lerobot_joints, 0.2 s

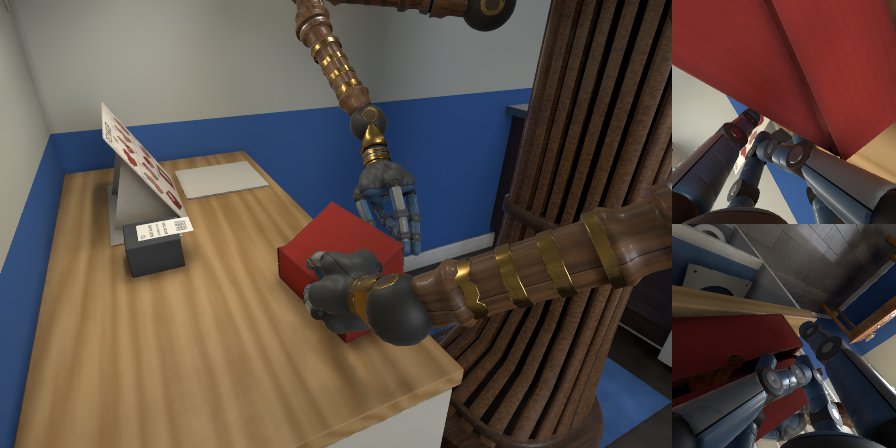R joints 36 99 -136 129 -2 -15 81, 503 22 955, 14 69 -71, 15 69 71, 0, tips 0 28 160, 32 5 190, 0 34 189, -30 2 190. L joints 44 81 -122 84 -14 44 94, 681 58 944, -9 -88 -46, -37 46 -81, 0, tips 0 -28 160, 31 -23 188, -1 -36 190, -29 0 189. Torso joints 417. Base. Camera 950 608 1382, -41 -79 -46, -89 46 1
{"right_j1.pos": 35.9, "right_j2.pos": 99.3, "right_j3.pos": -135.5, "right_j4.pos": 128.9, "right_j5.pos": -1.8, "right_j6.pos": -15.4, "right_j7.pos": 80.7, "right_grip.pos": 0, "right_thumb_x.pos": 0.0, "right_thumb_y.pos": 27.9, "right_thumb_z.pos": 159.9, "right_index_x.pos": 32.4, "right_index_y.pos": 5.4, "right_index_z.pos": 189.9, "right_middle_x.pos": -0.4, "right_middle_y.pos": 34.3, "right_middle_z.pos": 189.1, "right_ring_x.pos": -30.4, "right_ring_y.pos": 2.4, "right_ring_z.pos": 189.5, "left_j1.pos": 43.9, "left_j2.pos": 81.2, "left_j3.pos": -122.1, "left_j4.pos": 83.9, "left_j5.pos": -13.7, "left_j6.pos": 44.3, "left_j7.pos": 94.2, "left_grip.pos": 0, "left_thumb_x.pos": 0.0, "left_thumb_y.pos": -27.6, "left_thumb_z.pos": 159.8, "left_index_x.pos": 30.6, "left_index_y.pos": -22.5, "left_index_z.pos": 187.8, "left_middle_x.pos": -1.1, "left_middle_y.pos": -36.2, "left_middle_z.pos": 190.2, "left_ring_x.pos": -28.9, "left_ring_y.pos": -0.1, "left_ring_z.pos": 188.8, "t1.pos": 417.1, "forward.pos": 0.0, "left.pos": 0.0, "turn_left.pos": 0.0}

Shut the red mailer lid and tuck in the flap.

{"right_j1.pos": 36.4, "right_j2.pos": 100.1, "right_j3.pos": -135.2, "right_j4.pos": 130.3, "right_j5.pos": -1.5, "right_j6.pos": -15.9, "right_j7.pos": 80.6, "right_grip.pos": 0, "right_thumb_x.pos": 0.0, "right_thumb_y.pos": 28.9, "right_thumb_z.pos": 159.0, "right_index_x.pos": 32.6, "right_index_y.pos": 5.5, "right_index_z.pos": 189.4, "right_middle_x.pos": -0.4, "right_middle_y.pos": 32.7, "right_middle_z.pos": 187.8, "right_ring_x.pos": -31.0, "right_ring_y.pos": 4.6, "right_ring_z.pos": 189.8, "left_j1.pos": 44.1, "left_j2.pos": 80.5, "left_j3.pos": -121.7, "left_j4.pos": 83.7, "left_j5.pos": -15.9, "left_j6.pos": 44.6, "left_j7.pos": 90.1, "left_grip.pos": 0, "left_thumb_x.pos": 0.0, "left_thumb_y.pos": -29.7, "left_thumb_z.pos": 158.7, "left_index_x.pos": 31.2, "left_index_y.pos": 0.9, "left_index_z.pos": 189.8, "left_middle_x.pos": -1.1, "left_middle_y.pos": -33.4, "left_middle_z.pos": 190.1, "left_ring_x.pos": -31.5, "left_ring_y.pos": -3.2, "left_ring_z.pos": 189.8, "t1.pos": 416.9, "forward.pos": 0.0, "left.pos": 0.0, "turn_left.pos": 0.0}
